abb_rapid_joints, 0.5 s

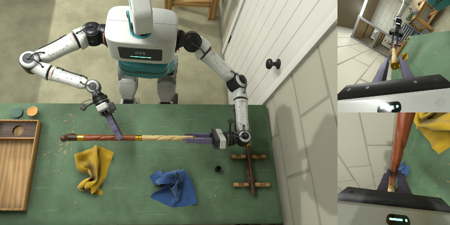R joints 96 55 -102 134 15 -45 3, 526 -61 191, 79 53 -30, -34 -3 -94, 26. L joints 44 55 -33 69 -30 86 -134, 509 247 192, 6 -100 -1, -64 -3 -77, 37. Torso joints 290. Base. Camera 878 144 1413, -37 1 -93, -7 100 3
T_ROB_R: MoveAbsJ [96.2,55.1,-102.3,133.8,14.9,-44.8,2.6], vmax, fine, tool0;
T_ROB_R: g_MoveTo 25.8;
T_ROB_L: MoveAbsJ [44.3,54.8,-32.8,69.4,-29.9,86.2,-133.7], vmax, fine, tool0;
T_ROB_L: g_MoveTo 36.5;
Set_torso [289.9];
Set_base [0.0,0.0,0.0];

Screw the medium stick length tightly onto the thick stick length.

T_ROB_R: MoveAbsJ [96.2,55.2,-102.3,134.0,14.8,-44.9,2.6], vmax, fine, tool0;
T_ROB_R: g_MoveTo 0.0;
T_ROB_L: MoveAbsJ [49.8,58.7,-44.9,69.4,-21.9,84.0,-80.3], vmax, fine, tool0;
